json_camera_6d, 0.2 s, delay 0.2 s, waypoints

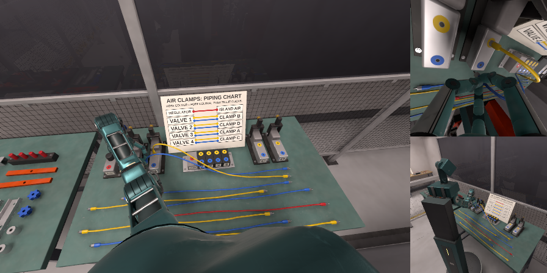R -278 108 735, 49 57 66, 87 -28 -41, 0, tips 0 1 147, 10 6 151, -10 6 151. Base. Head -34 51. Camera 750, 0 -63 -78
{"arm": {"position": [-0.278, 0.108, 0.735], "rotation": [0.050, -0.772, 0.634, 0.871, -0.277, -0.406], "gripper": 0.000, "thumb": [0.000, 0.001, 0.147], "index": [0.010, 0.006, 0.151], "middle": [-0.010, 0.006, 0.151]}, "base": [0.000, 0.000, 0.000], "head": [-0.593, 0.889]}

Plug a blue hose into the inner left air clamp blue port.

{"arm": {"position": [-0.264, 0.107, 0.743], "rotation": [0.048, -0.788, 0.614, 0.778, -0.356, -0.518], "gripper": 0.036, "thumb": [0.000, 0.021, 0.130], "index": [-0.025, -0.014, 0.119], "middle": [0.025, -0.014, 0.118]}, "base": [0.000, 0.000, 0.000], "head": [-0.592, 0.889]}
